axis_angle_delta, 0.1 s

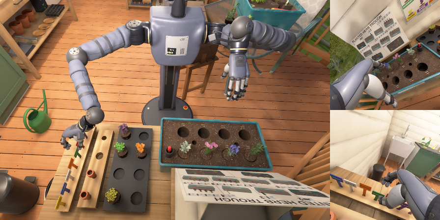R 615 -510 933, 33 -15 -93, -13 -98 12, 34, tips 15 22 125, 24 70 125, 7 71 125, -9 40 66, -21 39 59. L 484 169 1191, 0 0 -100, -100 0 0, 96, tips 15 12 123, 21 -106 124, 4 -106 125, -13 -107 122, -28 -104 102. Base. Camera 949 -127 1699, -57 6 -82, 5 100 4

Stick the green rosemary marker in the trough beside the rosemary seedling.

right position: 0.1 0.2 -2.0; rotation: 0.66 -0.14 0.74 0.4; gripper: 1.9; thumb: 0.0 0.6 0.0; index: 0.0 -0.6 0.0; middle: 0.0 -0.6 0.0; ring: 0.0 0.0 0.0; little: 0.0 0.0 -0.1
left position: 0.0 0.0 0.0
base: 0.0 0.0 0.0
